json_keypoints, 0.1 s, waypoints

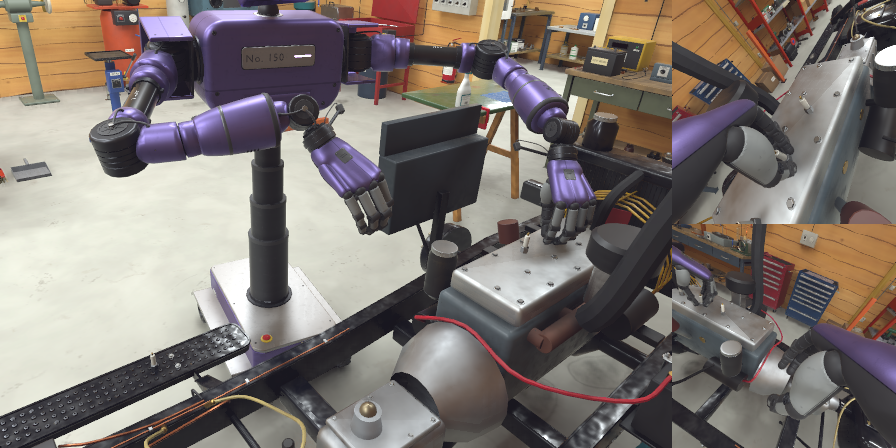R 713 34 1019, -6 30 -95, 96 28 3, 66, tips 26 36 218, 37 128 220, 7 128 219, -22 129 212, -48 132 191. L 858 641 891, -1 0 -100, -91 42 1, 16, tips 26 -57 217, 37 -98 219, 6 -100 220, -22 -92 213, -48 -96 191. Camera 1799 -674 1677, -77 43 -47, 46 88 5
{"right": {"points": [719.9, -2.3, 1133.2, 671.7, 22.0, 1017.8, 754.0, 45.8, 1020.3], "thumb": [26.3, 36.0, 217.9], "index": [36.5, 127.9, 219.7], "middle": [6.8, 127.9, 219.3], "ring": [-21.8, 128.8, 212.5], "little": [-47.7, 132.1, 191.2]}, "left": {"points": [859.2, 641.4, 1011.1, 842.1, 648.7, 891.3, 874.4, 633.6, 891.0], "thumb": [25.8, -57.0, 217.3], "index": [37.1, -97.6, 219.4], "middle": [6.4, -100.3, 219.5], "ring": [-22.2, -92.5, 213.1], "little": [-48.5, -96.3, 191.3]}}

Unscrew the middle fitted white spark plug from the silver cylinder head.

{"right": {"points": [719.9, -2.6, 1133.5, 671.8, 21.5, 1017.9, 754.5, 45.6, 1020.7], "thumb": [26.3, 35.5, 217.5], "index": [36.4, 127.1, 220.0], "middle": [6.6, 127.8, 219.6], "little": [-47.7, 132.2, 191.2]}, "left": {"points": [858.2, 641.9, 1009.3, 842.2, 647.8, 889.3, 874.0, 636.2, 889.2], "thumb": [26.8, -58.0, 217.3], "index": [37.1, -97.3, 219.0], "middle": [7.4, -97.7, 218.7], "ring": [-22.2, -93.9, 213.1], "little": [-48.3, -96.6, 191.2]}}
